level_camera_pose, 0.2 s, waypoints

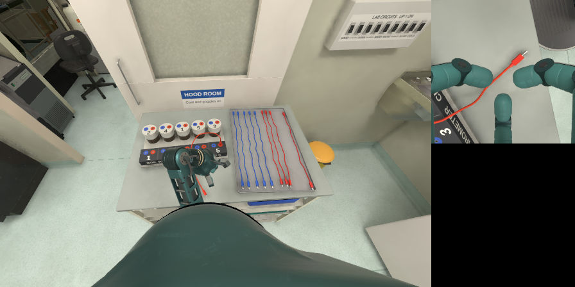R -26 634 286, 18 98 -3, -68 10 -73, 24, tips 0 -21 136, 17 10 136, -18 10 137. Base. Head -8 54. Camera 1650, 0 81 58, 100 0 0
R493658321518598497432510427024t500500500i500500500m500500500 B500500500 E500500

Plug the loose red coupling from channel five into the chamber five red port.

R493676315500599486417492445024m500500501 E501500
